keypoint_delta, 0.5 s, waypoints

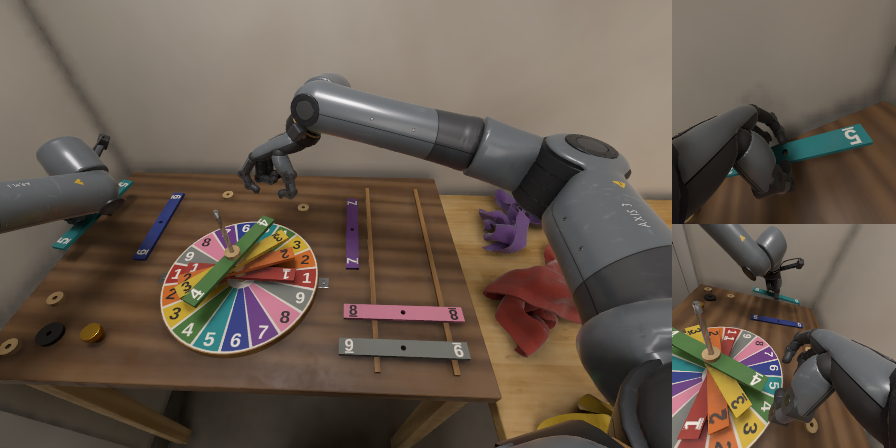R -133 394 456, -9 95 -30, -91 5 42, 23, tips 18 19 107, 26 74 109, 6 44 75, -13 41 66. L -552 478 488, 2 96 27, 100 -3 5, 11, tips 16 -26 108, 26 -64 110, 6 -44 65, -13 -41 57. Base. Camera 526, 0 72 69, 100 0 0

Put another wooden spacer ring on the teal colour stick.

R551589588508500501498500500t500500500i500500500m500500500r500500500 L542444484520501477548500499t502492496i499511494m500499499r500498499 B500500500
